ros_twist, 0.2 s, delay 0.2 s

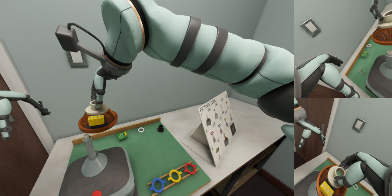R 493 125 1141, -16 29 -94, 89 46 0, 24, tips 13 20 104, 20 57 105, 6 56 105. L 479 314 1087, 0 -17 -98, -100 0 0, 81, tips 13 10 103, 18 -89 104, 3 -90 105. Base. Head -2 7. Camera 249 -1 1263, 91 -4 -41, -4 -100 1

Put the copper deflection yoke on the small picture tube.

right_twist: {linear: {x: -0.020, y: 0.042, z: -0.052}, angular: {x: 0.00, y: 0.00, z: 0.08}}
right_gripper: {position: 0.009}
right_thumb: {thumb_x: 0.000, thumb_y: 0.000, thumb_z: 0.000}
right_index: {index_x: 0.000, index_y: 0.000, index_z: 0.000}
right_middle: {middle_x: 0.000, middle_y: 0.000, middle_z: 0.000}
left_twist: {linear: {x: 0.000, y: 0.000, z: 0.000}, angular: {x: 0.00, y: 0.00, z: 0.00}}
left_gripper: {position: 0.081}
left_thumb: {thumb_x: 0.000, thumb_y: 0.000, thumb_z: 0.000}
left_index: {index_x: 0.000, index_y: 0.000, index_z: 0.000}
left_middle: {middle_x: 0.000, middle_y: 0.000, middle_z: 0.000}
cmd_vel: {linear: {x: 0.000, y: 0.000}, angular: {z: 0.00}}
head: {pan: 0.00, tilt: 0.00}
